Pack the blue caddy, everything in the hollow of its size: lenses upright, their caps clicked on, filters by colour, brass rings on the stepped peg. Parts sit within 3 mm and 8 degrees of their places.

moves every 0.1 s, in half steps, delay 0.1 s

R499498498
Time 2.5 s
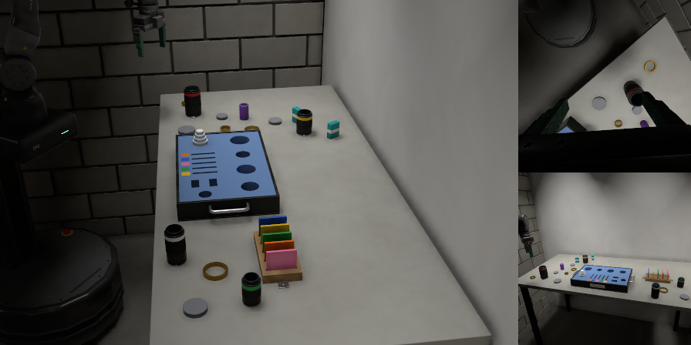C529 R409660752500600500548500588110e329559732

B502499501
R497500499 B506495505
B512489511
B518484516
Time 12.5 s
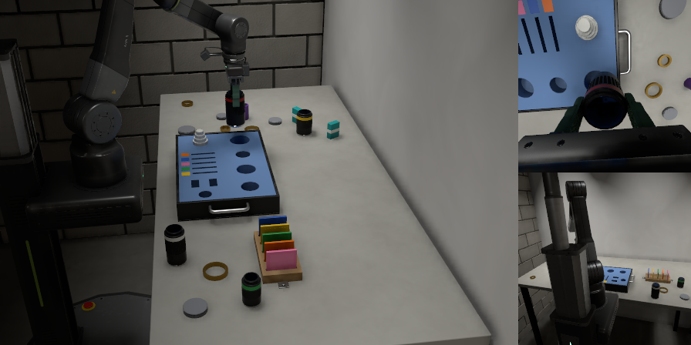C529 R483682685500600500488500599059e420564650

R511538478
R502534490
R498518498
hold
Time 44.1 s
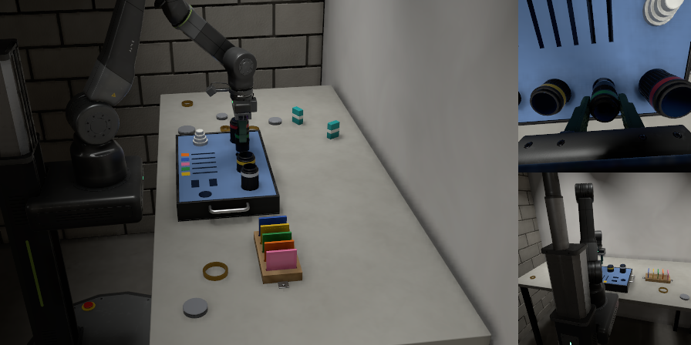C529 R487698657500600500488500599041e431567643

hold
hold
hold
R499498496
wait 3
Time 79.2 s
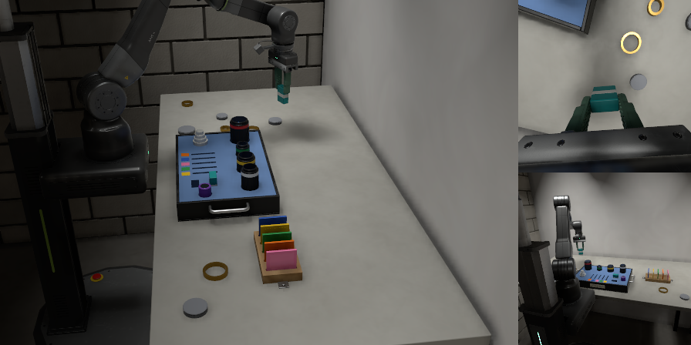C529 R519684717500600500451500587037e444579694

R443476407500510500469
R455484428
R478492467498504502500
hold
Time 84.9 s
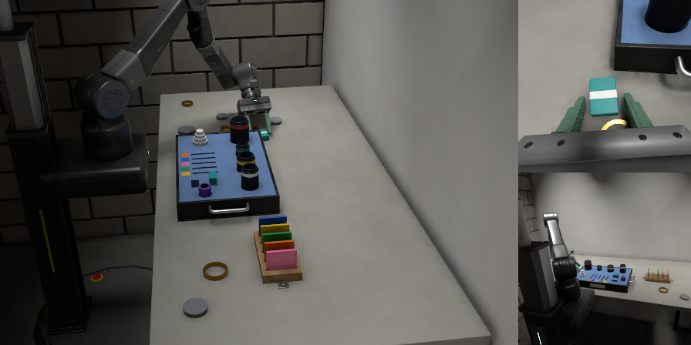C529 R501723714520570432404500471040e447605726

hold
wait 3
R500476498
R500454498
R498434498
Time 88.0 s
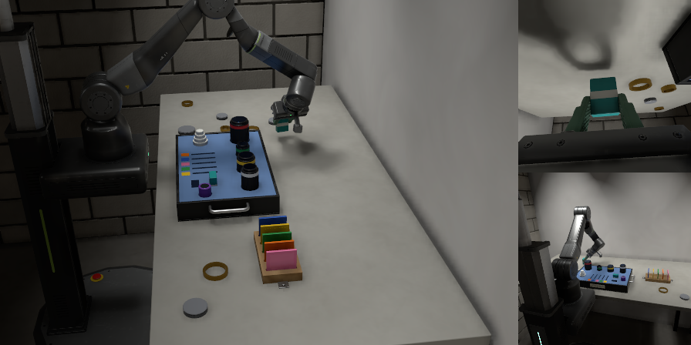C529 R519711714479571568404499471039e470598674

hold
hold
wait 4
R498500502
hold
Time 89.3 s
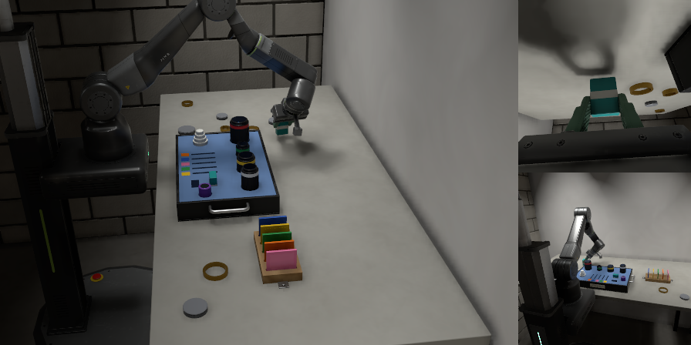C529 R519713714479571567404499471039e471599674

R498518500498500500500
R498516500498500500500
R498510500
hold
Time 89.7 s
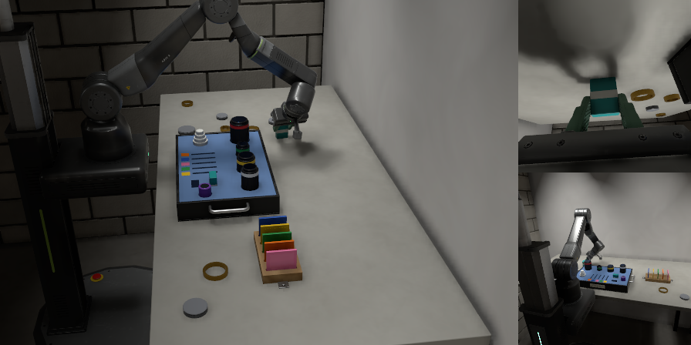C529 R519716714479572566404499471039e472600675

hold
R498500498498500500500
R498500498498500500520
hold
R498500500
hold
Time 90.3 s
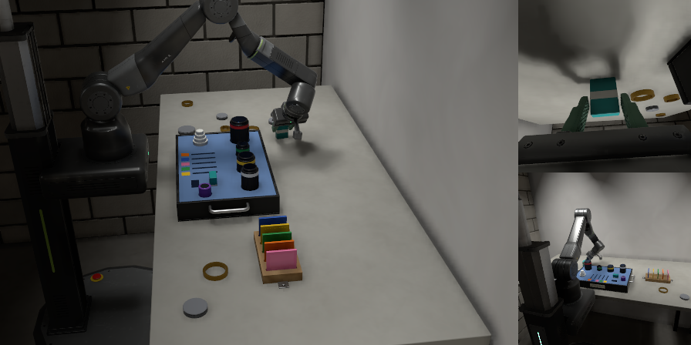C529 R519716714479572566404499471059e472601675

R498494498
R503482484
R508470469
R513454458
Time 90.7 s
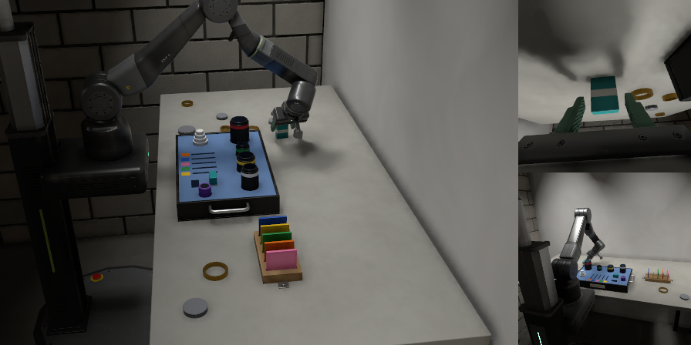C529 R520714712479572566404499471059e472600674

R513444454498500500500
R508444471489500496500
R499450496477500493500
R493462513466500489500
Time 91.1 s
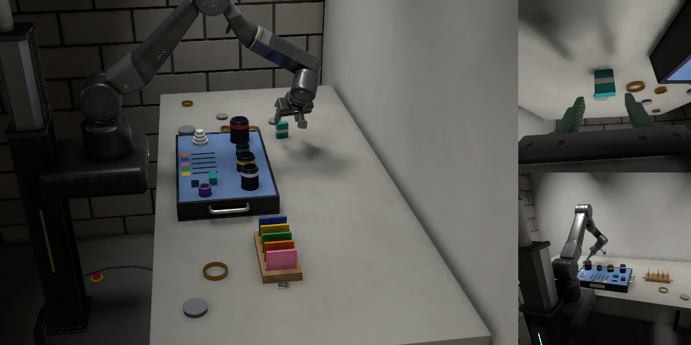C529 R522702704481578559404499471059e465591671

R492476517460500488500
R492490519456500487500
R492498521456500487500
R492506521456500485500
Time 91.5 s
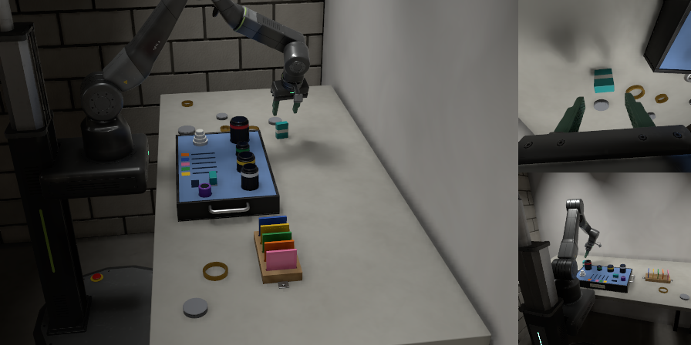C529 R521699708488593536404499471059e457585679

R490512520456500485500
R492518521460500486500
R492520519466500489500
R496512511481500492500
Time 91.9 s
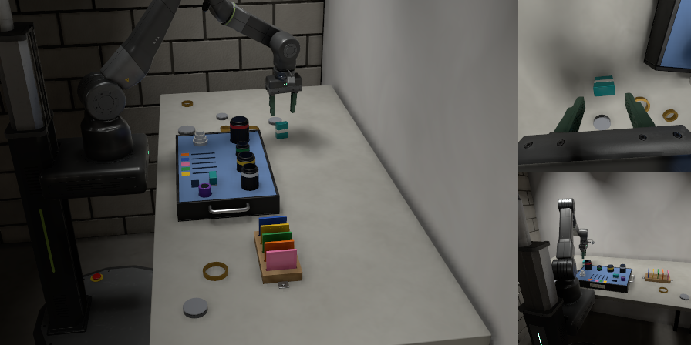C529 R520702713498600506404500472059e451584691

R497504504495500497500
hold
R498498498500500500500
R498500498
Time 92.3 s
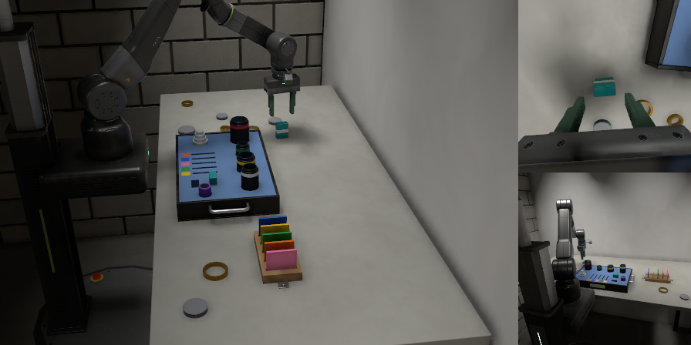C529 R519703714500600500404500472059e451585695

R499514496
R499530496
R499540496
R499542496
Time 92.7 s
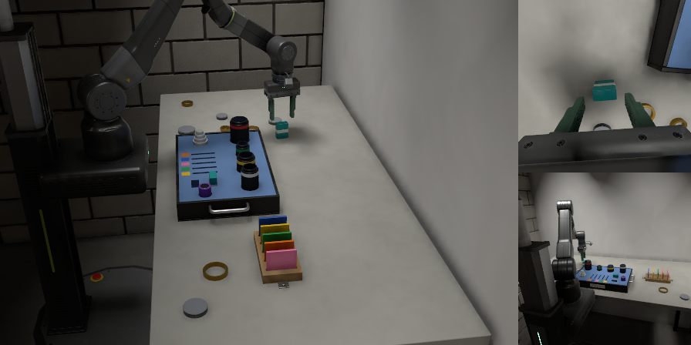C529 R519709713500600500404500472059e453587696

R498534498
R498526498
R498514498
hold
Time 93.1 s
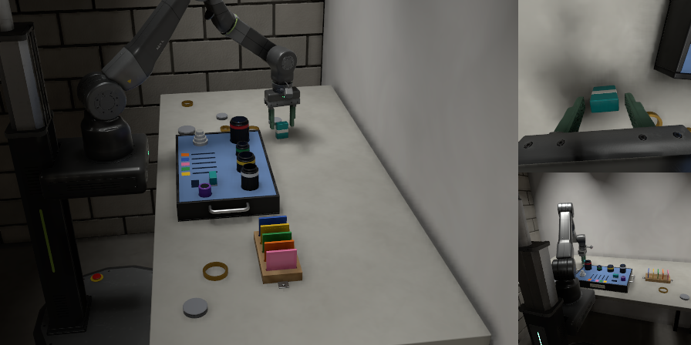C529 R520715713500600500404500472059e456590697

hold
R498498500500500500472
hold
hold
hold
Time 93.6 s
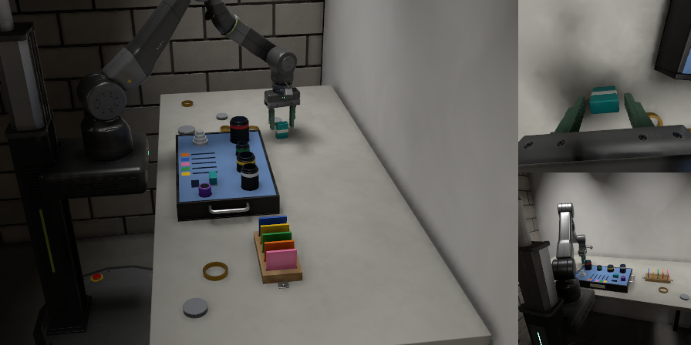C529 R520715713500600500404500472047e456591697

hold
hold
hold
R498498498500500500490
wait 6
R496476497
R496448497
R492418488500506500500
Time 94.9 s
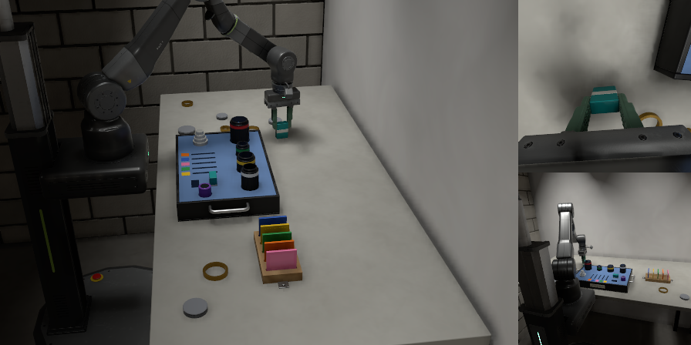C529 R519714713500600500404500472039e455590697

R484402476500516500500
R473398462500524500500
R466406448500532500500
R459422432500536500500
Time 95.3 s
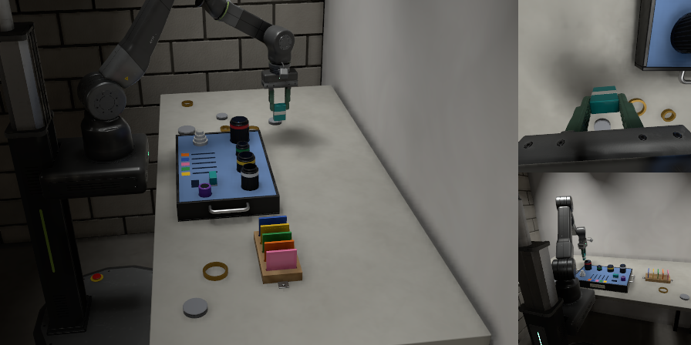C529 R515692707500600500401500485039e442575687

R450436423500540500500
R444452413500542502500
R441464410500544502500
R439474406500546500500
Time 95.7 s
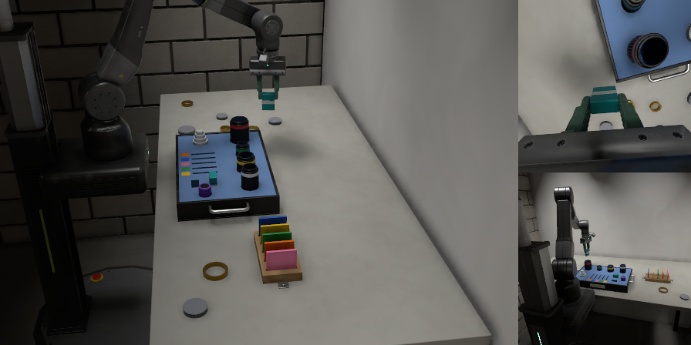C529 R505679690500600500401500515039e429566676

R438482406498548500500
R438490406498550502500
R439496406500550502500
R438500404500550500500
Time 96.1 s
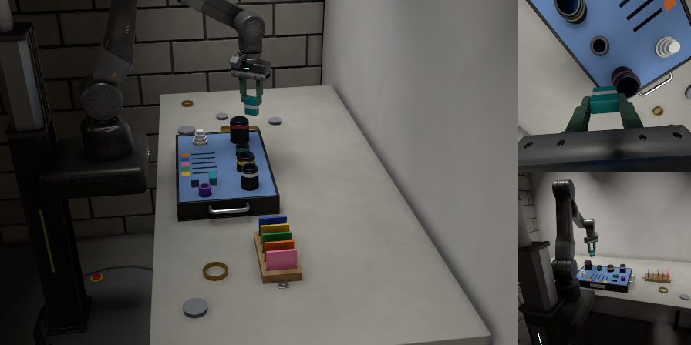C529 R493676672500600500411500546039e420561669

R438502404498548500500
R438504406498548500500
R438508406500548500500
R439510406500546500500
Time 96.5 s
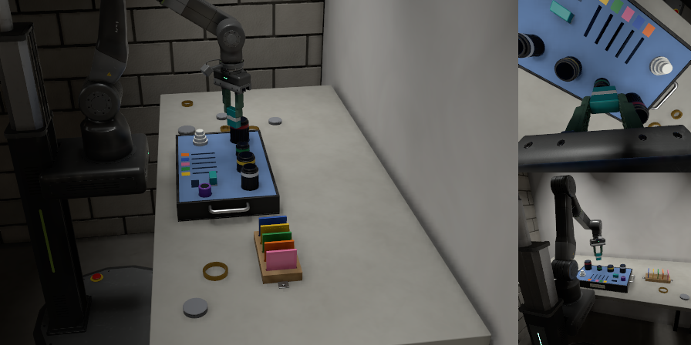C529 R480677651500600500434500575039e410558661

R439514406498544502500
R441520406498542502500
R441526408498540502500
R446534416498534500500
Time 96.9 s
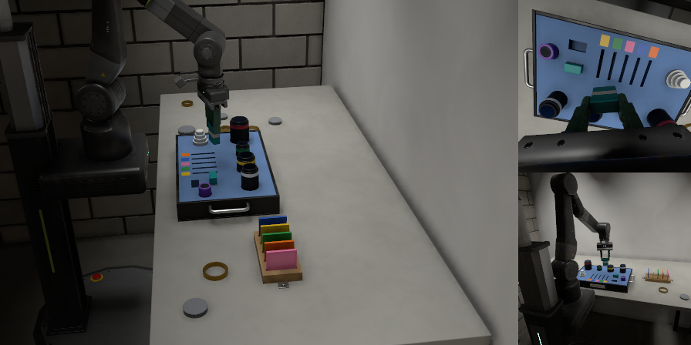C529 R465681629500600500466500594039e406557655

R452544425500530500500
R463556441500522502500
R475562460498514502500
R488556479498508500500
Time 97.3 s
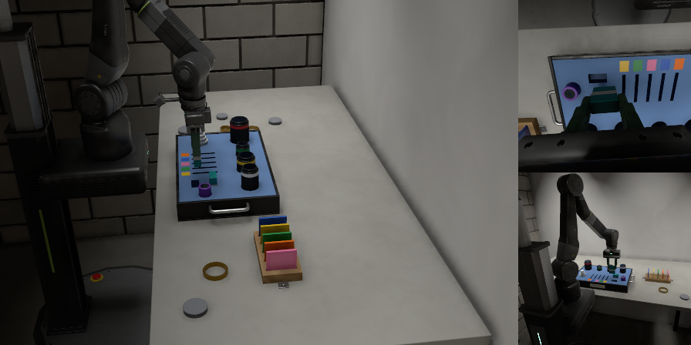C529 R456691614499600500486500599039e414559648

R495542493
R500522500
R500506502
hold
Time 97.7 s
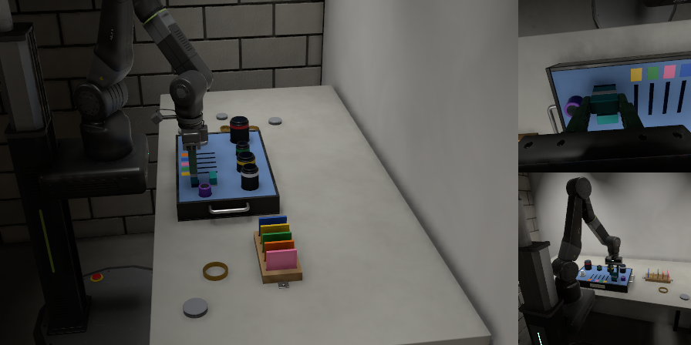C529 R455699612500600500488500599039e419561645

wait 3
R500500502
R502500502
hold
hold
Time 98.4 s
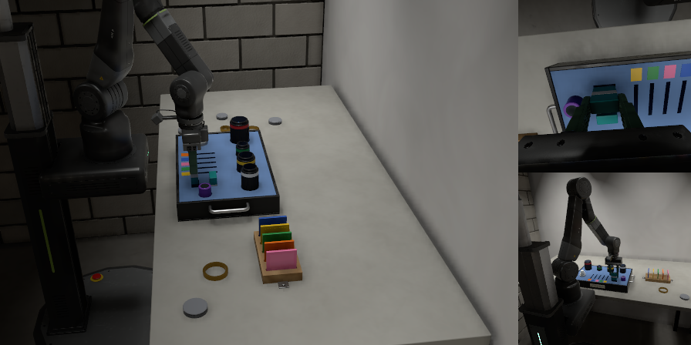C529 R455699612500600500488500599039e420562645

hold
R498504502
R498510502
R500514502
R500514500
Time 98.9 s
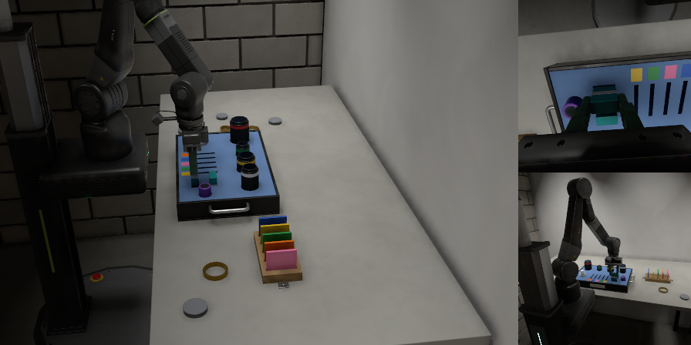C529 R455700612500600500488500599039e421562644

hold
hold
R500498502
hold
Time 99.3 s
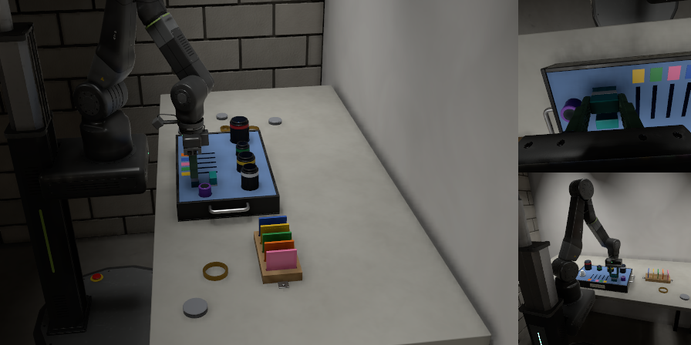C529 R455702612500600500488500599039e423563643

R500502502
R498510502
R498520500
R500524500
R500524502
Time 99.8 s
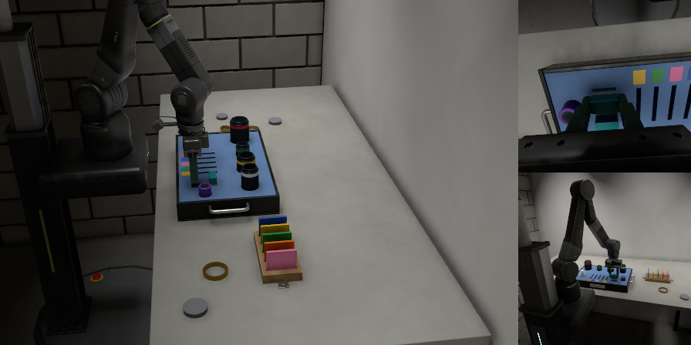C529 R455705612500600500488500599039e425564642

R500516502
R498510502500500500513
hold
hold
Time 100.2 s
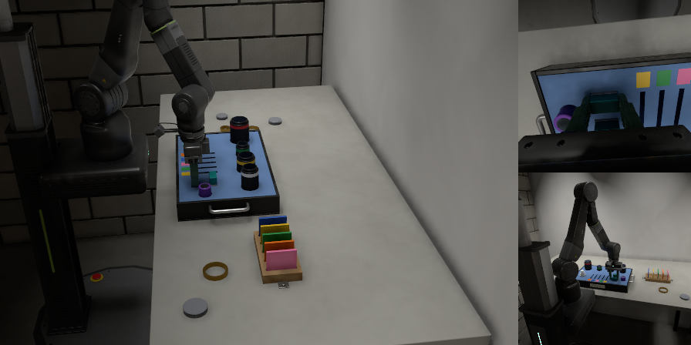C529 R455709612500600500488500599039e429566641

hold
hold
hold
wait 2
R500476500
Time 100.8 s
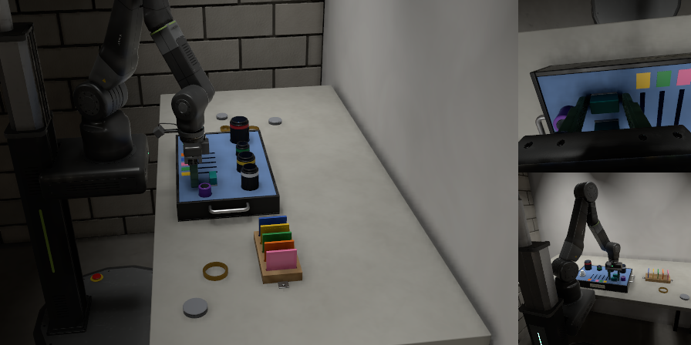C529 R455709612500600500488500599052e429566641

R501452496500500500521
R502436472
R503434444
R505452417
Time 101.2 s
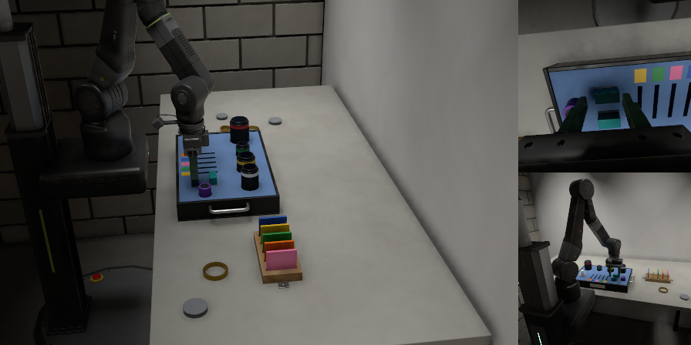C529 R455699608500600500488500599053e419562642

R508474400
R510490392
R508498391
R508504391
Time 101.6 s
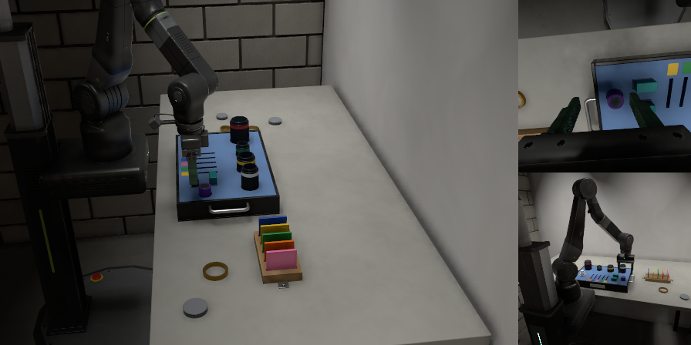C529 R457693586500600501488499599073e421565632

R510508392
R509508394
R507508393
R507508393
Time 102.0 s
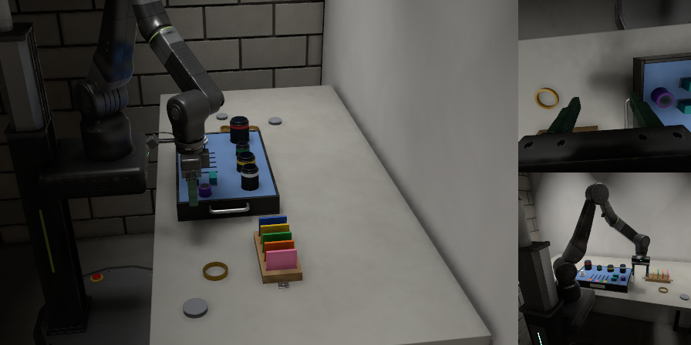C529 R459695562500600501488499599073e426572617

R507508393
R509508394
R509508394
R507510393
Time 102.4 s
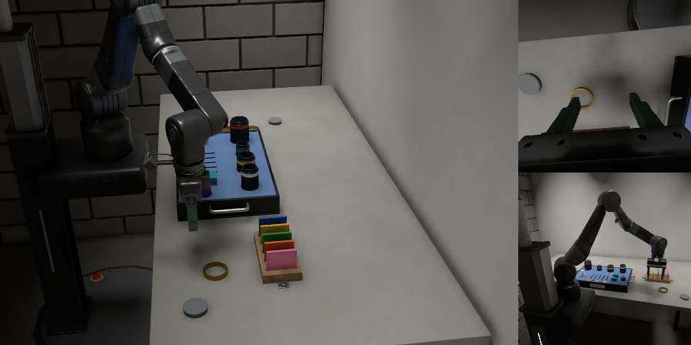C529 R461697542500600501488499599073e429580606

R507512393
R507516393
R509524396
R508536402
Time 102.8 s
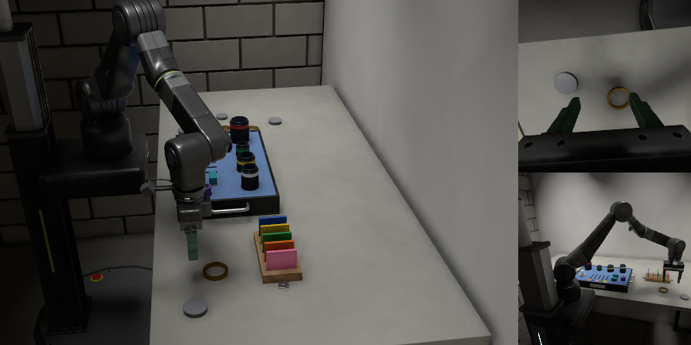C529 R463701515499600501488499599073e433598587

R507548414
R503550444
R502546472
R500524492
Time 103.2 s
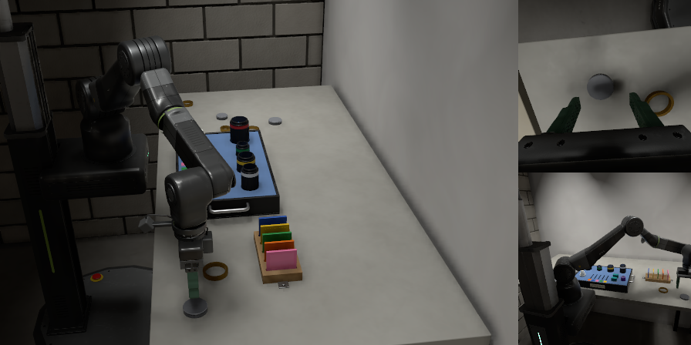C529 R464711499499600501488499599073e436613577

R500508500
R500498502
hold
hold
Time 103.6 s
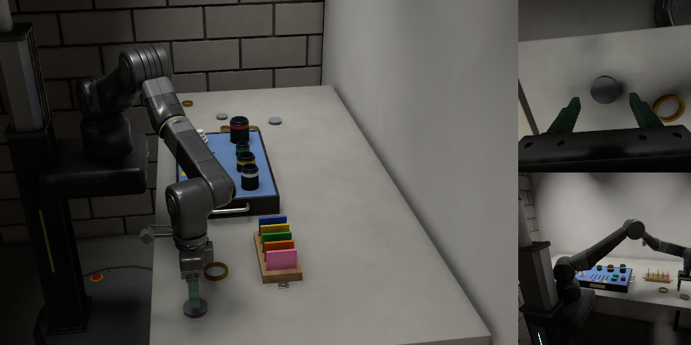C529 R465713498500600500488500599073e436614577

hold
hold
R497496504
hold
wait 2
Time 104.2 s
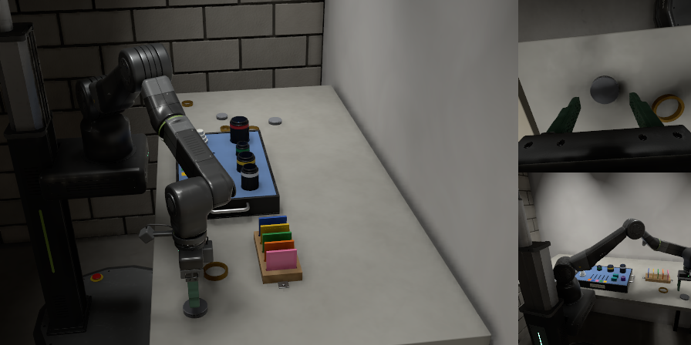C529 R464713498500600500488500599073e436613577

R500514502
R500528502
R500538502
R498536502
R497532504
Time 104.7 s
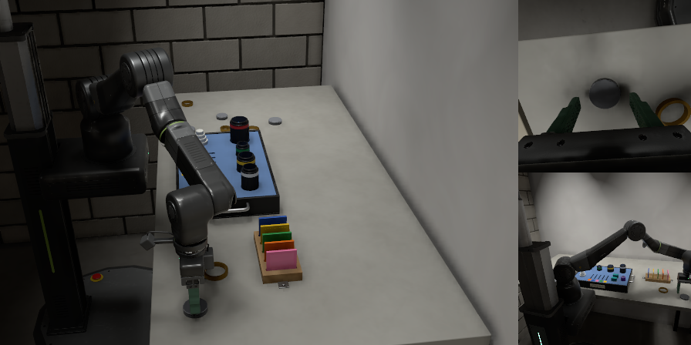C529 R465718498500600500488500599073e436616576

R498524502
R500512502
hold
hold
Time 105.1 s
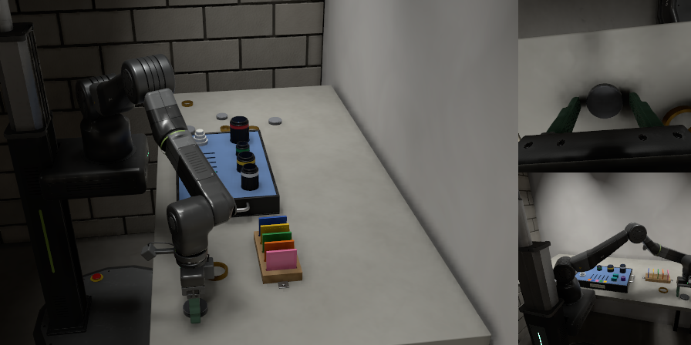C529 R464724499500600500488500599073e437619575

R498498502500500498472
hold
R498498502500500500500
hold
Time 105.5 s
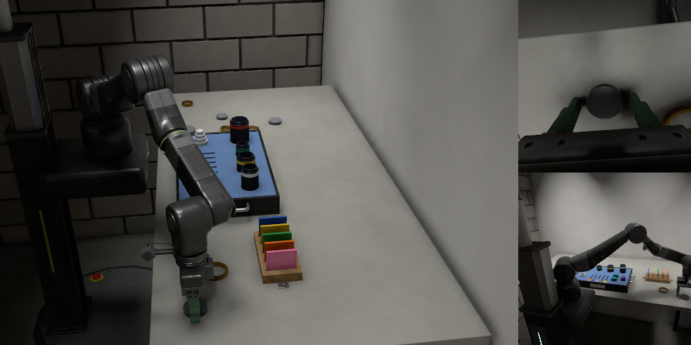C529 R464724499500600500488500599053e437619575

hold
R500498502
hold
R500498502500500500490
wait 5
R499476506
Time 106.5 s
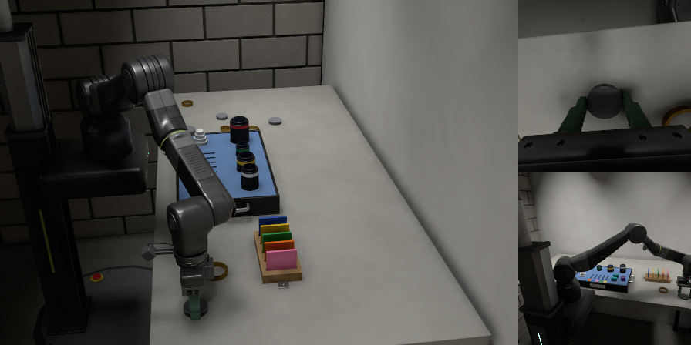C529 R464724499500600500488500599053e437619575

R501454515
R507438538
R511434566
R515440585
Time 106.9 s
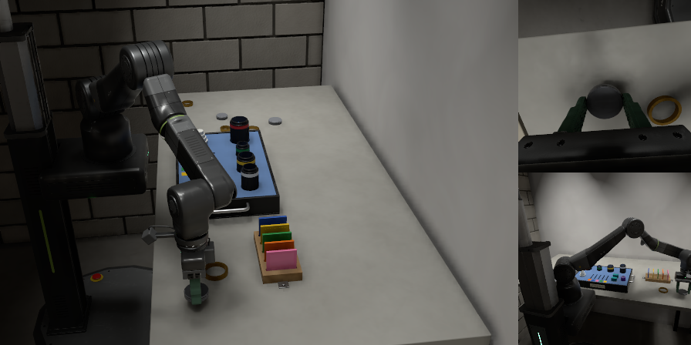C529 R466712506500600500488500599053e436607582

R515452595
R519462600
R518468602
R518474604
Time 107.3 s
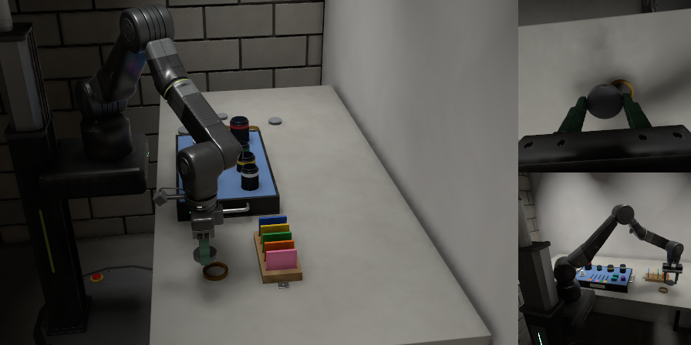C529 R470704527500600500488500599053e436592596

R517474606
R519476606
R520476604
R518476604
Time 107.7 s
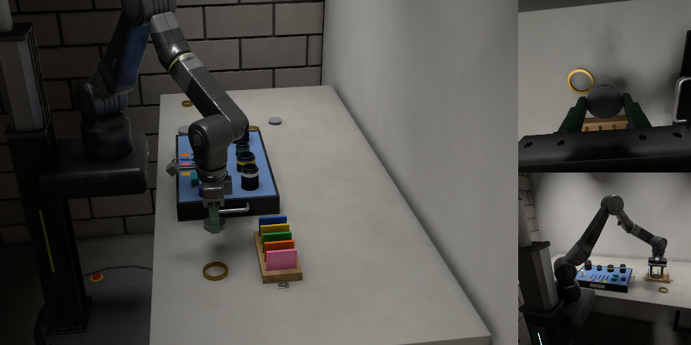C529 R474699550500600500488500599053e436581610

R518476604
R518478604
R518478604
R518476604
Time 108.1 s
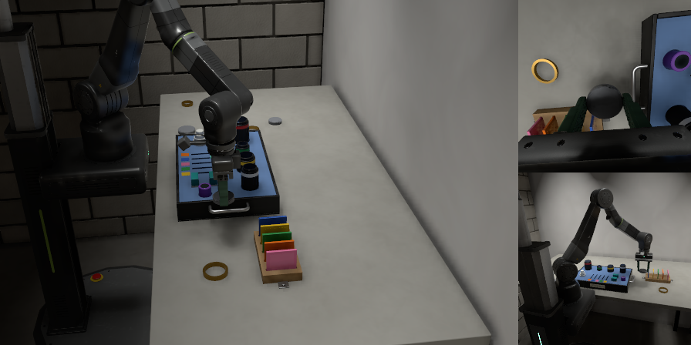C529 R479694572500600500488500599053e434573624

R519476606
R517476606
R518476604
R518478604
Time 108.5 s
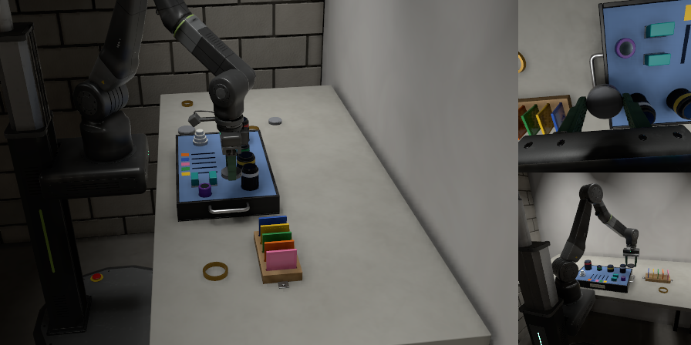C529 R482690592500600500488500599053e431568635

R519480606
R519484606
R518490604
R517500597
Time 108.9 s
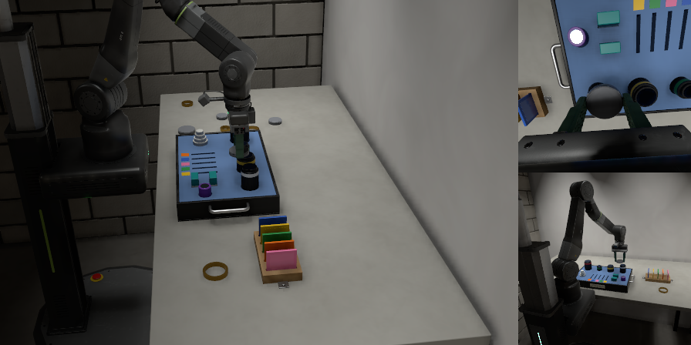C529 R487686615500600500488500599053e428565646

R515510587
R511524566
R507536544
R503540523
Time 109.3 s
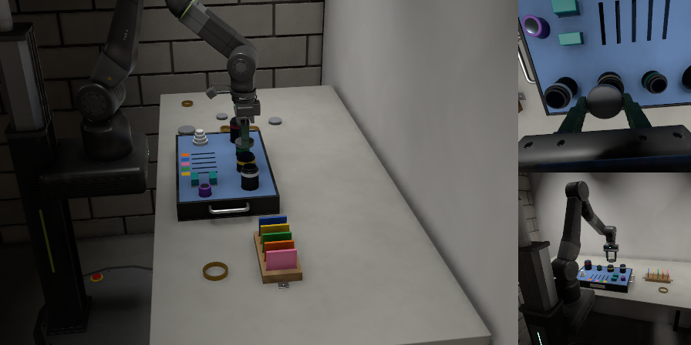C529 R490690631500600500488500599053e429564654

R500536508
R498520502
hold
hold
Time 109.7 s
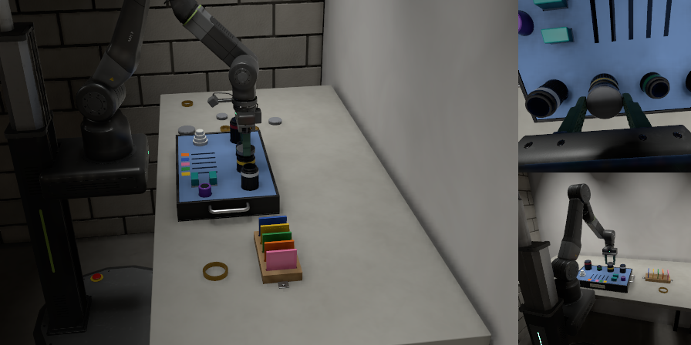C529 R490696633500600500488500599053e434567654

hold
hold
hold
R498500498
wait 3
